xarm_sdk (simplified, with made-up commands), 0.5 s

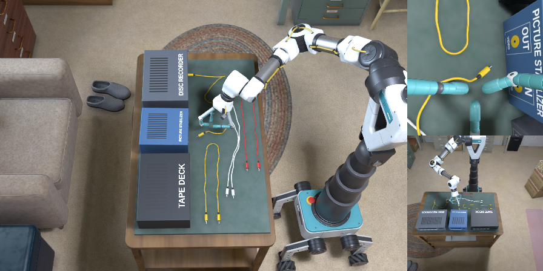R 605 -258 55, 35 12 -93, 73 -66 19, 22, tips 0 -17 167, 15 9 167, -15 9 167. Base. Camera 778 775 1785, -7 -50 -86, -99 11 2
arm.set_servo_cartesian([605.4, -258.3, 54.9, 168.7, -18.7, 51.4])
arm.set_gripper_position(106)
arm.move_thumb(0.0, -17.2, 167.3)
arm.move_index(15.2, 8.5, 167.4)
arm.move_middle(-15.2, 8.5, 167.5)
base.move(0.0, 0.0, 0.0)

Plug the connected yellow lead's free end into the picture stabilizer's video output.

arm.set_servo_cartesian([610.4, -260.8, 48.7, 168.6, -19.1, 50.9])
arm.set_gripper_position(107)
arm.move_thumb(0.0, -17.0, 168.1)
arm.move_index(15.5, 8.6, 167.9)
arm.move_middle(-15.3, 8.4, 168.0)
base.move(-0.1, 0.1, 0.0)
